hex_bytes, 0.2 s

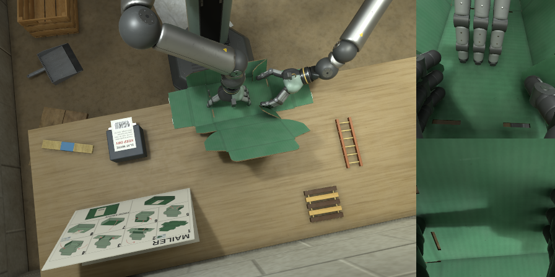R 84 1133 372, 1 100 -2, 98 -1 18, 126, tips 0 -77 144, 23 75 146, 0 75 147, -23 74 146. L 213 1107 407, -85 50 -16, -18 0 98, 91, tips 0 53 146, 23 -55 147, 0 -55 147, -23 -55 147. Base. Camera 2009, 0 98 20, 100 0 0

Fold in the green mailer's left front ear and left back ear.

8008008008008008000008008008008008008008008008008008008007E07FD7B88008008002E880084A7E88007B07F48007B07F48007B67F4800800800
